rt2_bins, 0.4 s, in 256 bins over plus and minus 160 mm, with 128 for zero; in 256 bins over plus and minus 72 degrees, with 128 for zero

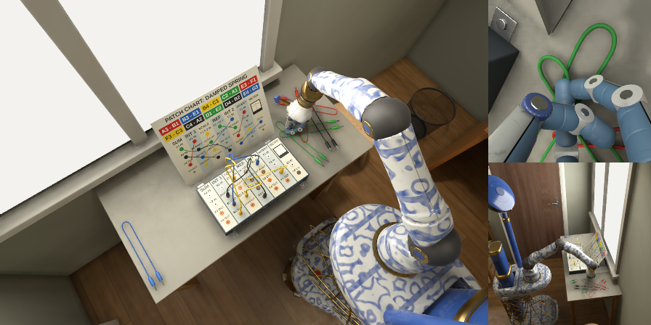R 590 -10 13, -3 34 -94, 7 -94 -34, 10, tips 0 28 102, 1 7 143, -3 -3 145. Base. Camera 263 434 995, 30 -22 -93, -58 -82 1

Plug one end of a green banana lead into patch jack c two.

0 128 129 141 119 128 124 232 128 128 128 132 131 130 114 120 133 128 128 128
